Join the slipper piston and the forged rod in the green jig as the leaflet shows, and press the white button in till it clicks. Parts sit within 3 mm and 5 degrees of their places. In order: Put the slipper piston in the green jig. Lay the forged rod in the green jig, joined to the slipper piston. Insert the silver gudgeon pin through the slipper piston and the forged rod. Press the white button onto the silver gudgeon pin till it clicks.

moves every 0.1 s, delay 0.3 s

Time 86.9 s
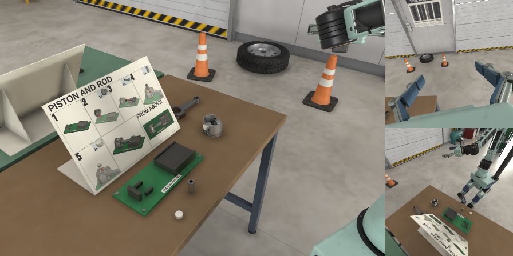C536 R609572457553529580585485450138e618513337

hold
B502498503
B508493510
B517487519
B525481528
B532475535
B537471541
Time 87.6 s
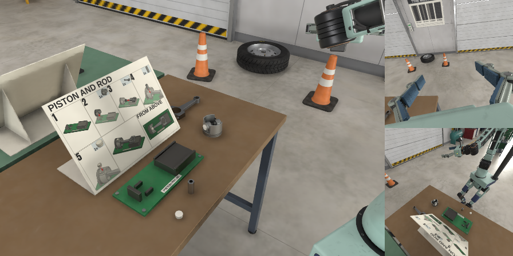C536 R607572459551528581586485451138e619513339

B541469546
B542469548
B543468548
B541469547
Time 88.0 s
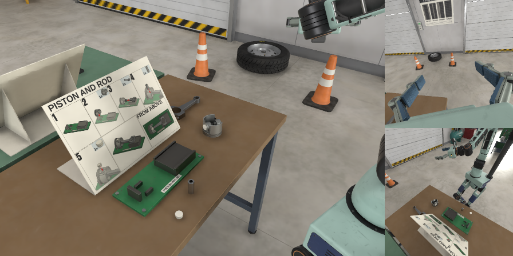C536 R596572477541529586591485461138e620513356

B537472542
B531476536
B526480529
B518486521
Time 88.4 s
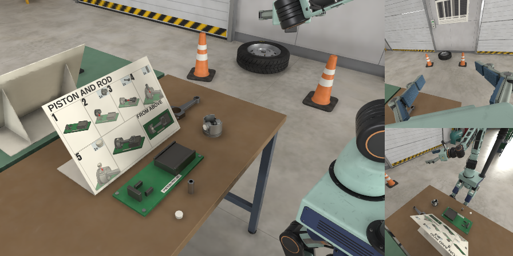C536 R576572498527529592596485476138e619513386

B510492512
hold
hold
hold
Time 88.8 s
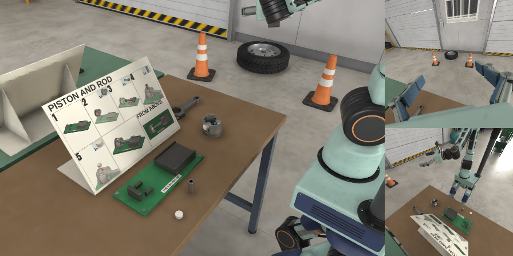C536 R566572506521529593597484483138e617513397

hold
hold
R500501500
R500506500e500506500
R500514500e500515500
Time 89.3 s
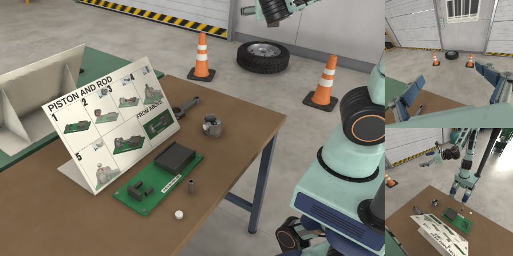C536 R566572506521529594597485483138e617513397

R500521500e500520500
R500526500e497521501
R500525500e497520501
R500521500e499520500
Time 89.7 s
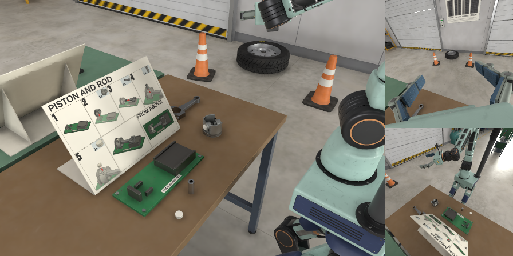C536 R566578506521529594597485483138e617518397

R500520500e500520500
R500520500e501521500
R500519500e501521500
R500519500e501520500
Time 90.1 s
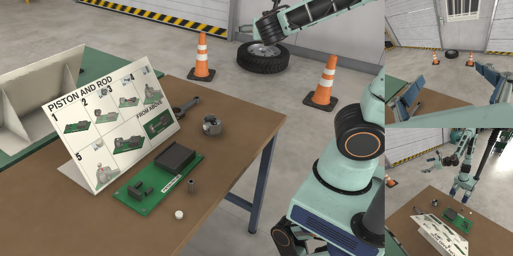C536 R566587506521528594597485483138e616525397

R500520500e500520500
R500518500e501520499
R500511500e504518499
hold
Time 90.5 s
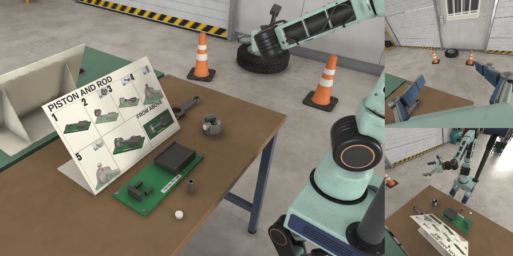C536 R566597506521528594597485483138e616536398

hold
hold
hold
R500501500
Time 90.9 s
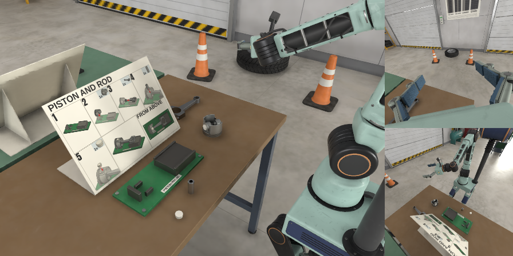C536 R566599506521528594597485483138e617541397

hold
R502502500499501501500
R506506500498504503500
R510510500497507506500
R514515499496511508500
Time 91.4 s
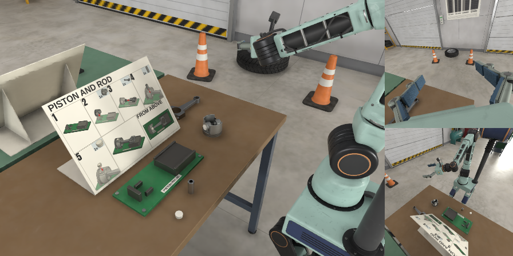C536 R567600506521529593597485482138e617540397

R518520498495514511500
R521524497495517513500
R524527494494521515500
R525531490494525517500
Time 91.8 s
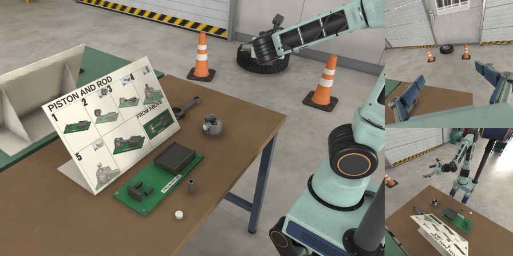C536 R572606506531537587595496468138e614540398

R525534486494528518500
R523536481494531519500
R521538477495535520500
R516540473495538520500
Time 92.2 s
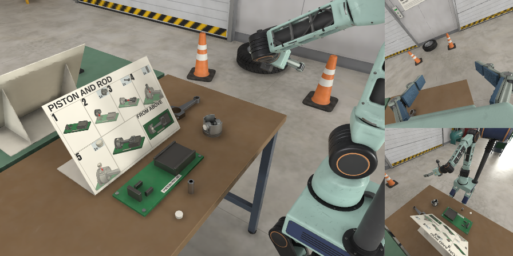C536 R583620501548554569576514437138e606539401

R510539470496541519500
R504538467497544519500
R496537466497546518500e478506521
R488534468497547516500e480507524
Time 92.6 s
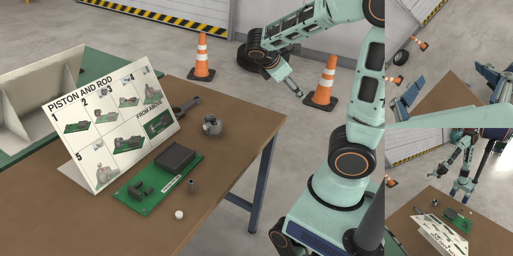C536 R590637490559573534523526406138e595540406

R481532471497549515500e481508526
R472529474496550514500
R466525480496550512500
R461521488495550511500
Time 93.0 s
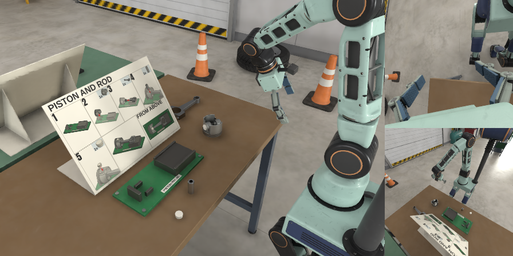C536 R587650477551586497458522412138e588542413

R459517496494548510500
R458514504493547509500e493513529
R459511510492545508500e497513528
R460508517492543507500
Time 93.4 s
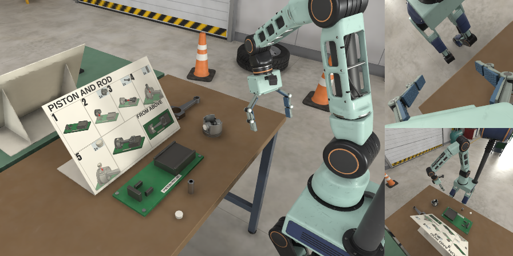C536 R569662470515591461404505474138e578548428

R463505522491539507500
R467502526491536507500
R473501529492533507500
R476500529492530507500
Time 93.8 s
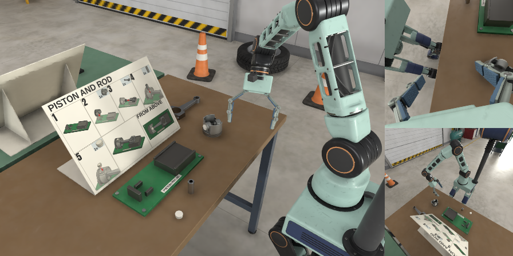C536 R553665475482586453405497532138e577552437

R481499528493526506500
R486498526494522505500
R490498523495518505500
R492499518496513504500
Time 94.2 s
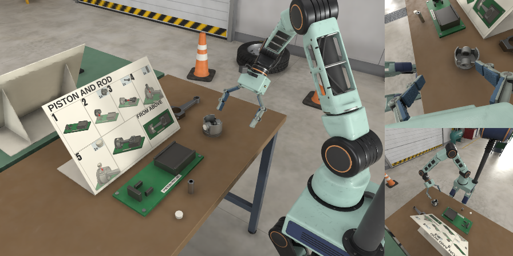C536 R541666489450576459434497575138e577559448

R495499513497509503500
R497499508498506502500
hold
hold
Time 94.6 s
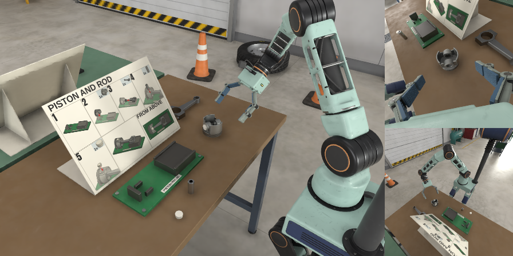C536 R538665497439571465451500587138e578561452

hold
hold
R496496494500500500462
R491494487500501501500
R483505484
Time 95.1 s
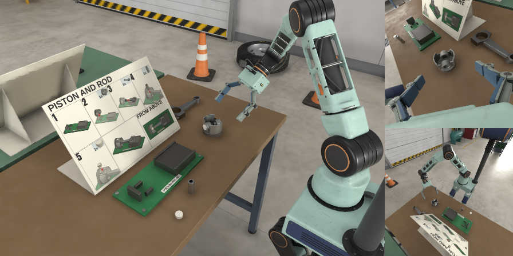C536 R537665499436570467454500589138e578562453

R477520484500500500500
R477525486
R482519490
R487514493
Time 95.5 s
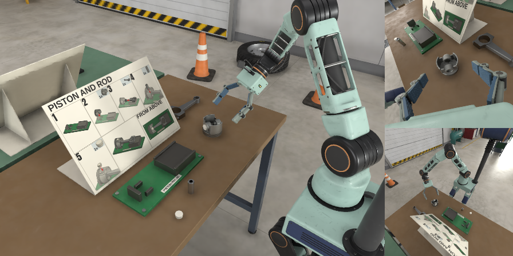C536 R532666493435569468455500589112e576560450

R491509496
R496504498
R499501499
hold
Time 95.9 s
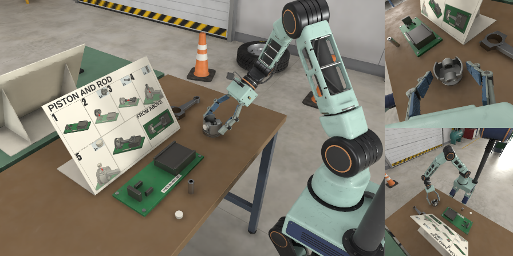C536 R525673490436569467455500589100e573562451

hold
R500500500500500500460
R500500500500500500460
R500500500500500500460
R500500500500500500460
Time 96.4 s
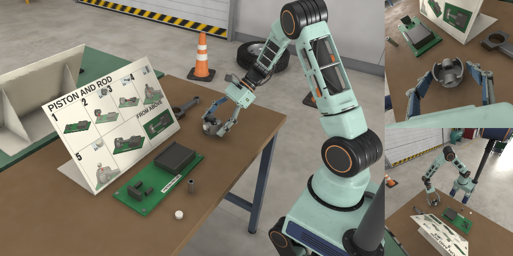C536 R524674489436569467455500589100e573563451

R500500500500500500460
R500500500500500500490
R500500500500500500490
R500501500500500500490
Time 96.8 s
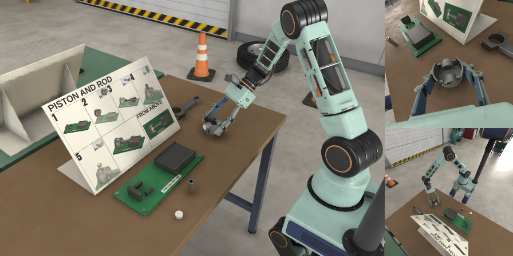C536 R524674489436569467455500589075e573563451

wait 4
R499489499501498499500e497495492
R497477496501495498500
R493472490503488496500
R491475486505481493500
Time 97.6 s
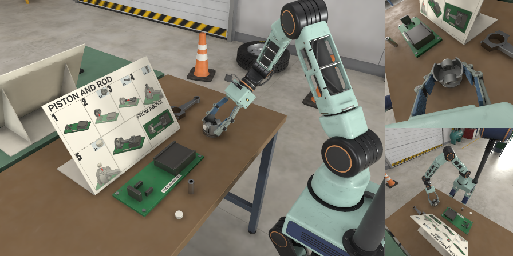C536 R524674489436569467454500589074e573563451

R488480484506477493500
R488485483507476493500
R488489483507476494500
R488491483508477495500
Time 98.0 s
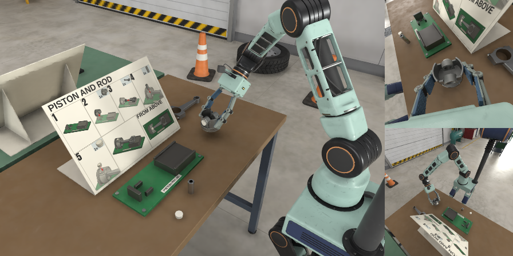C536 R521664484450576459436500577074e571559444

R488492483508477495500
R489492483509477496500
R489494484509477497500
R488495484509477498500
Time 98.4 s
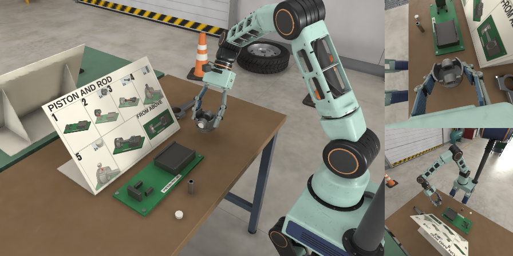C536 R516659477474585455413499549074e565558438

R488496483510477498500
R488495484510477499500
R488495484510477500500
R488496484510477501500
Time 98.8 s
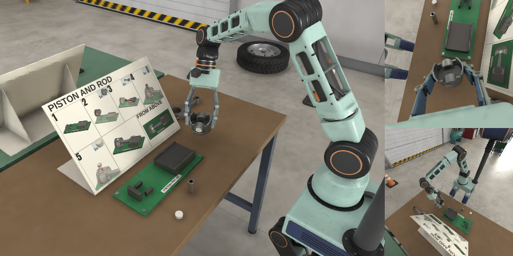C536 R510657469496593463401500511074e561556430

R489496483510477502500
R488496483509476503500
R487497484509477504500
R487497484509477505500
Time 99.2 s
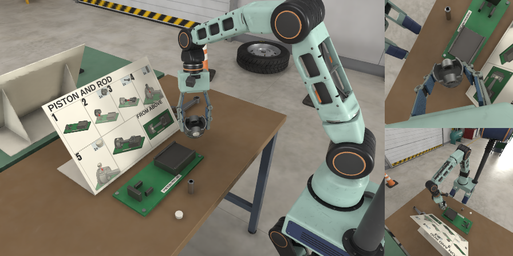C536 R505656463504597476402500481074e560554424

R488496484509477505500
R488496484508477506500
R487497484508477507500
R488497483507476508500
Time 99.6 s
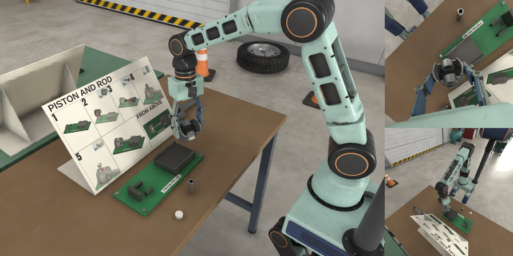C536 R499655456504600492415499447074e563551417

R488497483506477508500
R487497483505477508500
R487498484505477509500
R487498483504477510500
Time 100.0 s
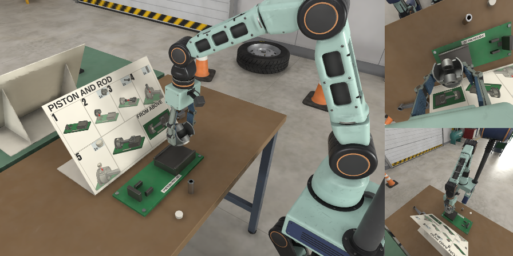C536 R493654448493600504443499418074e570547410

R488497483503477510500
R488498484503477510500
R487498484502477510500
R487498483500477510500
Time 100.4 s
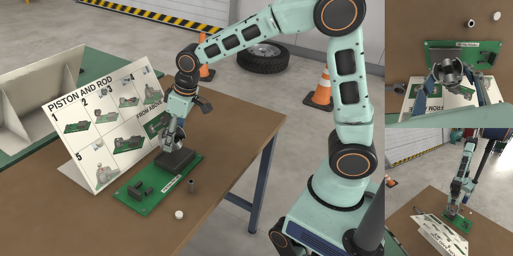C536 R487653441477597505475499403074e576544408

R487498483499477511500
R488500483499476511500
R488500483498476510500
R488501483497477509500
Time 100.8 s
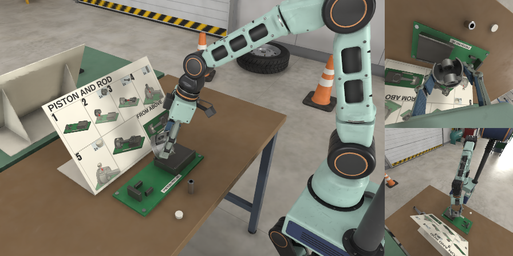C536 R482653434464593497506499400074e578544409

R487501483496477510500
R488502483495477509500
R488502483494477509500
R488504482493477509500e480514526
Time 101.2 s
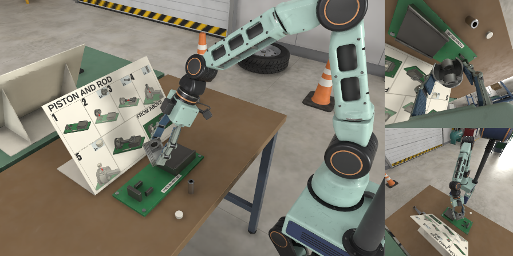C536 R476654427454586479541500409074e578544414

R488507484493478508500
R490510485494480506500
R493513490495486504500
R497513495497493503500
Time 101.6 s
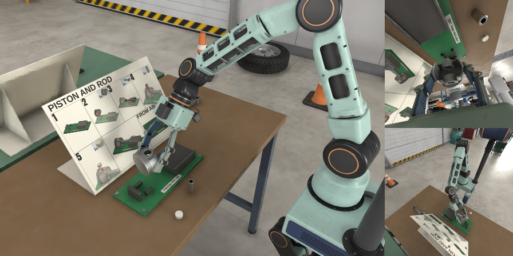C536 R471656419455578456570500428074e571549425

R499509498
hold
hold
hold
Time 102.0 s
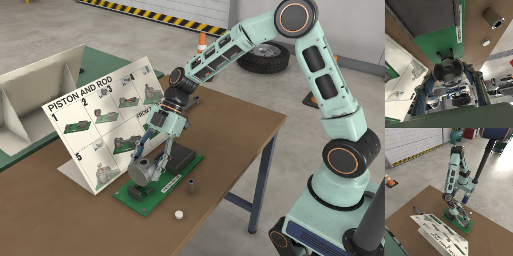C536 R468662416460572443581500442074e563557435

hold
R498508498
R496516495500500499500
R496517495
R498513497
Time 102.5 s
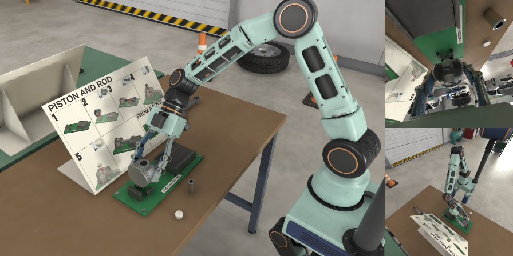C536 R468662416460572444581500442074e562558435

R499509499
R500507499
hold
hold
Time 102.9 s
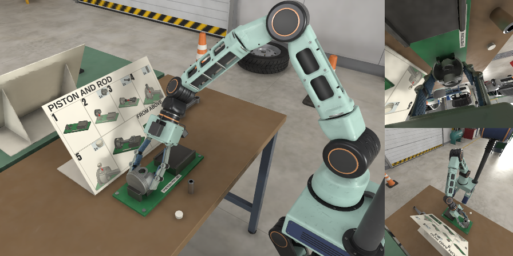C536 R467669414461573444581499442074e558561437

R500501500501500500521
hold
hold
hold
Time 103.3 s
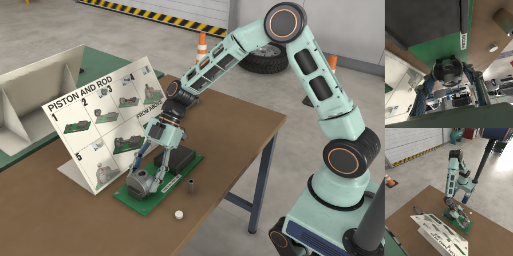C536 R467670413460573444581499442075e558561437

hold
hold
R503489503
R507477508500500499500
